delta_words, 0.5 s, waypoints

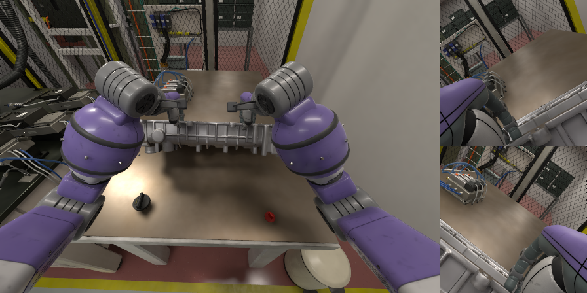R 76 279 388, -4 98 22, -6 -22 97, 5, tips 18 30 122, 20 53 120, 4 48 126, -14 49 122. L -127 279 389, 6 98 21, 0 21 -98, 2, tips 15 -37 121, 20 -57 122, 3 -50 127, -12 -58 120. Base. Head 3 45. Camera 1395, 0 71 71, 100 0 0

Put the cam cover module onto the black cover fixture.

R up 8 near 2 tipnear 1 cw 1 close 5t503536482i500494497m502486490r502492496 L left 1 up 6 near 3 tipaway 0 close 2t504471484i500510496m503525482r500504498 B500500500
